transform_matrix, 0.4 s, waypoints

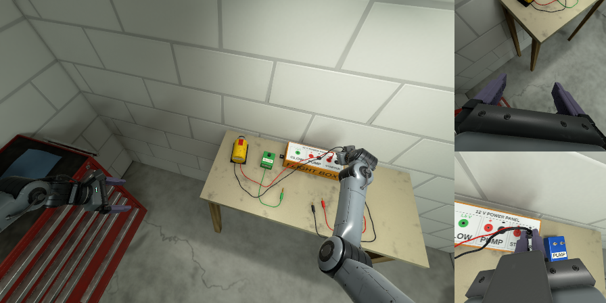R 575 -643 163, 53 -39 -75, -23 -92 31, 11. L 588 277 230, 16 -54 -82, -98 -16 -9, 94. Base. Camera 229 -18 920, 54 -14 -83, -25 -97 0
right matrix: 0.815 -0.232 0.531 0.575 -0.010 -0.922 -0.386 -0.643 0.580 0.309 -0.754 0.163; gripper: 0.011
left matrix: 0.088 -0.983 0.163 0.588 -0.825 -0.164 -0.542 0.277 0.559 -0.087 -0.825 0.230; gripper: 0.094
base: 0.000 0.000 0.000

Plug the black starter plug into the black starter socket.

right matrix: 0.649 -0.563 0.512 0.579 -0.408 -0.825 -0.390 -0.656 0.642 0.044 -0.765 0.141; gripper: 0.000
left matrix: 0.088 -0.983 0.162 0.588 -0.825 -0.164 -0.542 0.277 0.559 -0.086 -0.825 0.230
